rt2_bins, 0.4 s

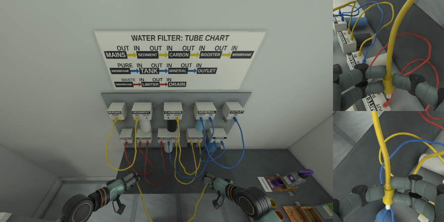R 328 -207 208, 48 33 -81, 51 65 56, 6, tips 0 -13 130, 12 10 131, -12 11 131. L 324 142 257, 55 -59 -59, -28 54 -79, 6, tips 0 12 129, 12 -10 130, -12 -12 131. Base. Head 0 41. Camera 134 1 861, 76 0 -66, 0 -100 0

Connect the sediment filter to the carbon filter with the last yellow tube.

0 128 127 127 128 128 128 255 128 128 128 128 128 128 128 128 128 128 128 127 128 128 128 255 128 128 128 128 128 128 128 128 128 128 128 128 128 128
